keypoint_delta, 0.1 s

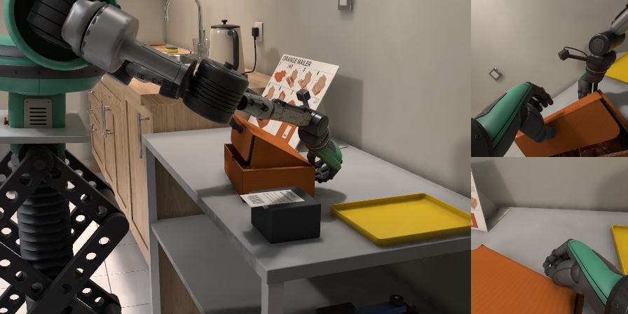R 194 424 1449, -34 75 56, 93 18 33, 0, tips 15 47 122, 22 56 126, 4 51 126, -12 51 122, -27 53 110. L 39 306 1463, 52 83 19, -79 56 -27, 44, tips 5 -15 123, 21 -72 125, 4 -75 125, -12 -71 122, -27 -73 109. Base. Camera 1249, 0 26 96, 100 0 0

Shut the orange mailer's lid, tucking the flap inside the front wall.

R495505503502500500502500499t500498501i499496500m500498499r500501500l500501500 L499512499523488505497501496t510489500i500500500m500500500r500500500l500500500 B500500500
